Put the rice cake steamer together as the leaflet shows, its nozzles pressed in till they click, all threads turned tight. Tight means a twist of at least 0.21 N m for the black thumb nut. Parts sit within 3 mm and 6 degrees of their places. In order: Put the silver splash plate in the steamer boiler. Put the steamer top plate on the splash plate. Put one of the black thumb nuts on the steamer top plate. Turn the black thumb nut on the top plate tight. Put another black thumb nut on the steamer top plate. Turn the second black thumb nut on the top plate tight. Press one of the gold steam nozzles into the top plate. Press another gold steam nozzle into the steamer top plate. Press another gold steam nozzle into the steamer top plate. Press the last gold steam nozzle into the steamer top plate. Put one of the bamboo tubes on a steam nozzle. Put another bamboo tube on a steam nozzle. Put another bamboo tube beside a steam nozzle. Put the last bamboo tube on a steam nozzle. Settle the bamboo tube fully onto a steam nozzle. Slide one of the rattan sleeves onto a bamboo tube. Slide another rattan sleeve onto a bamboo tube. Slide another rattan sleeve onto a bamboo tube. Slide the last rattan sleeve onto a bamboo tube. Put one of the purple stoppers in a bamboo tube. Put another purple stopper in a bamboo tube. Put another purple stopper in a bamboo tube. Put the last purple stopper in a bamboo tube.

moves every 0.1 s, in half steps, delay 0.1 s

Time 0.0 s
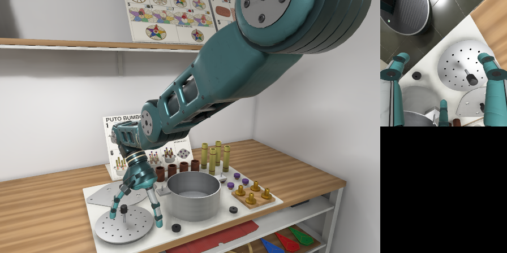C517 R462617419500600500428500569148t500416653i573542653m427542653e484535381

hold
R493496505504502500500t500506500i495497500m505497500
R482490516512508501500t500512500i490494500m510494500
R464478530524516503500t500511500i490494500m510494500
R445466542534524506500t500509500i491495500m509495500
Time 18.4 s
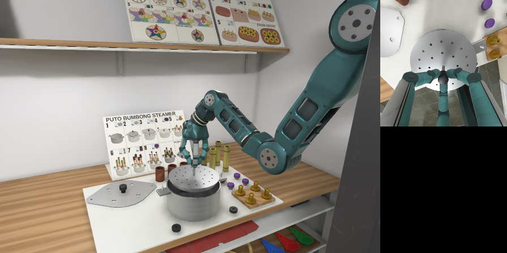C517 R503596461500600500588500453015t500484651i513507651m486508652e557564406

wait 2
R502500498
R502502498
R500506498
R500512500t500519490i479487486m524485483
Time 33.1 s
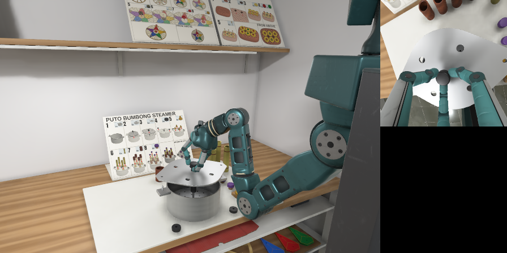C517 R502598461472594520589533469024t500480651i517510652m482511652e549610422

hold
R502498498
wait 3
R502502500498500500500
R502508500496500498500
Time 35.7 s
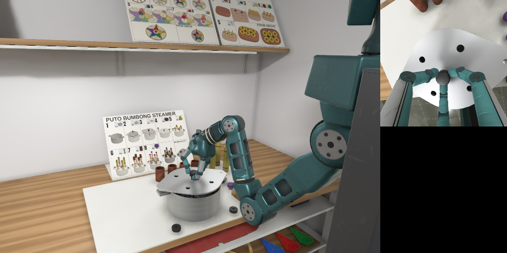C517 R503607461476596515591528468024t500480651i517510652m482510652e551613418

R502508498
R502508500
R500504500
hold
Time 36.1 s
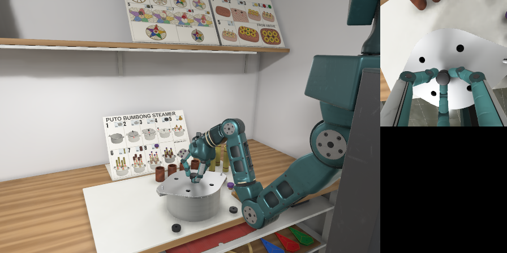C517 R503609461476596515591528468024t500480651i517510652m482510652e553614417

hold
R500500500t500509496i487492493m515492492
Rt500501500i499499500m502499500
Rt500499500i501500500m499500500
Rt500499500i501501500m499501500
Rt500498499i501501499m499501499
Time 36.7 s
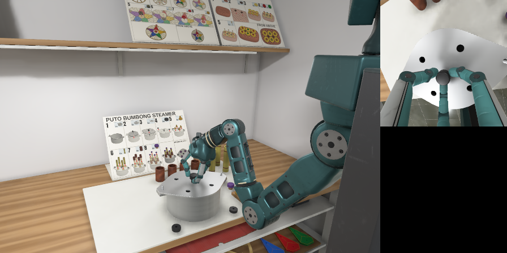C517 R503609461476596516590528468028t500478652i519511652m480511652e553614417

Rt500498500i502501500m498501500
Rt500493500i506504500m494503500
Rt500494501
hold
hold
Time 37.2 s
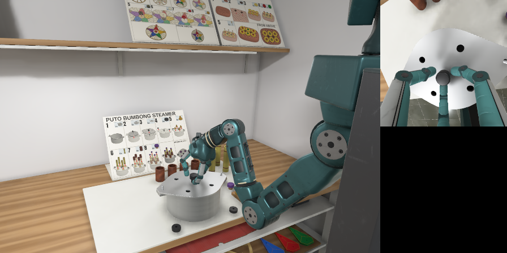C517 R503610461476596516591528468039t500472652i524514652m476514652e553614417

hold
Rt500499500
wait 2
R500496500
R500488500e498490502
R500478500e500478500
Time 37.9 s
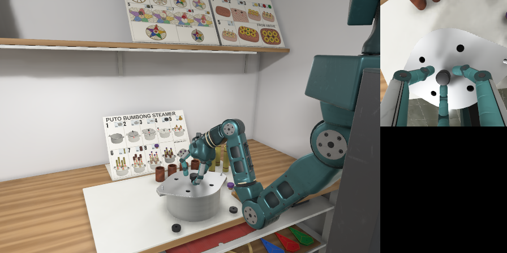C517 R503609461476596515591528468043t500470652i526515652m474515652e553614417

R500468500e500466498
R500458498e500460500
R500450498e495454506
R500450500e495454506
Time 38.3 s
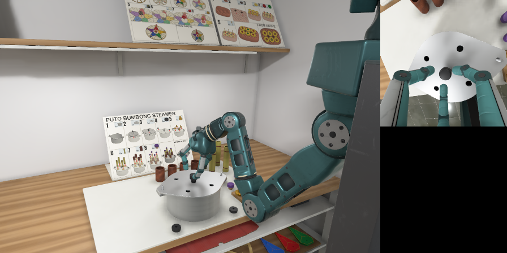C517 R503602461476596516590528468043t500470652i526515652m474515652e552608417

R500456500e498456502
R500460500e500460500
R500460500e500460500
R500458500e500458500
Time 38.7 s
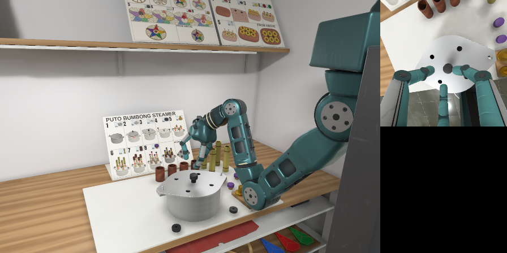C517 R503592461476596516591528468043t500470652i526515652m474515652e552598418

R500458500e500458500
R500460500e500458500
R500460500e500458500
R500460500e500458500
